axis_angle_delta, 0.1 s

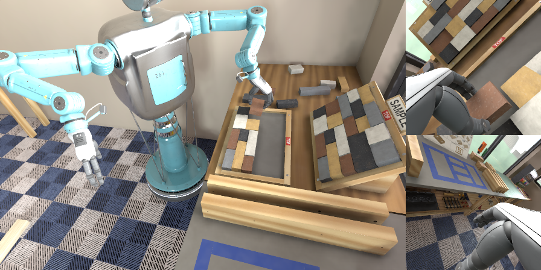R 380 -475 164, 0 0 -100, 91 -42 0, 96, tips 15 -12 123, 21 106 124, 4 106 125. L 494 226 78, -17 -10 -98, -85 -49 20, 50, tips 15 -14 124, 22 -78 125, 4 -79 125. Base. Camera 1005 -527 715, -58 46 -67, 69 72 -10

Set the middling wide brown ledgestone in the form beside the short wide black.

right position: 0.0 0.0 0.0
left position: 0.1 0.0 -1.5; rotation: -0.62 0.71 -0.32 0.6; gripper: 3.5; thumb: 0.2 -2.9 -0.7; index: -0.1 2.1 -0.4; middle: 0.0 1.1 -0.2
